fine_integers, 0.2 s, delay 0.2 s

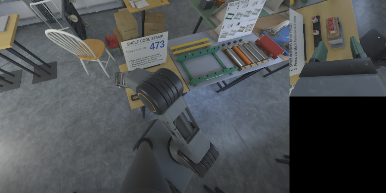R 253 401 945, 66 -46 -59, -57 -82 0, 66. Base. Camera -16 202 1525, 29 23 -93, 62 -78 0
25304,40087,94506,24697,-7665,12507,6598,0,0,0

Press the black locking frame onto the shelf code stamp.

17517,42883,91805,24680,-7906,12226,6597,2,1,-2
